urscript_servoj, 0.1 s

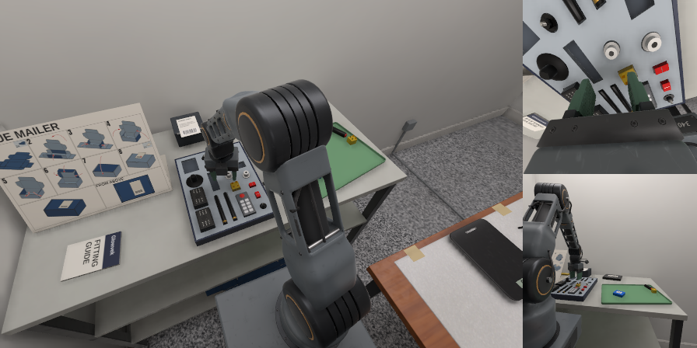R joints -9 25 108 0 42 28, 506 74 88, 8 1 -100, -32 -95 -4, 52. Torso joints 469. Base. Head -21 50. Camera 12 139 672, 60 -23 -77, -36 -93 0
servoj([-0.1640, 0.4443, 1.8810, -0.0021, 0.7356, 0.4892])
rq_move(113)
set_torso([0.469])
set_base([0.000, 0.000, 0.0000])
set_head([-0.3719, 0.8777])

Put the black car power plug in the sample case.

servoj([-0.0425, 0.4294, 1.9120, 0.0143, 0.6465, 0.6145])
set_base([0.000, 0.000, -0.0004])
